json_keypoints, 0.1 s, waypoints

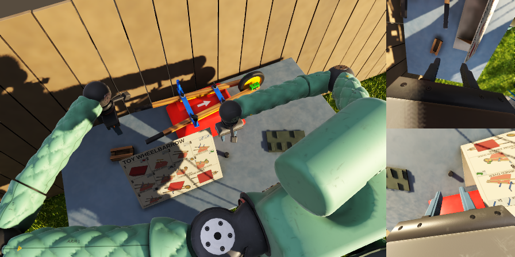R 509 10 213, 1 0 -100, -1 100 0, 41. L 630 441 402, 0 0 -100, -100 -2 0, 50. Base. Camera -5 283 1303, 49 -11 -87, -35 -93 -8
{"right": {"points": [508.5, 10.1, 333.2, 509.7, -20.6, 213.2, 509.0, 40.9, 213.2]}, "left": {"points": [630.7, 441.0, 522.2, 595.6, 439.9, 402.3, 665.3, 441.6, 402.1]}, "base": [0.0, 0.0, 0.000]}

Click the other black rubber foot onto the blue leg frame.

{"right": {"points": [507.2, 11.0, 217.6, 508.6, -20.1, 97.7, 506.9, 41.4, 97.5]}, "left": {"points": [631.2, 441.1, 522.0, 596.0, 440.0, 402.1, 665.6, 442.2, 401.9]}, "base": [-0.1, 0.1, 0.001]}
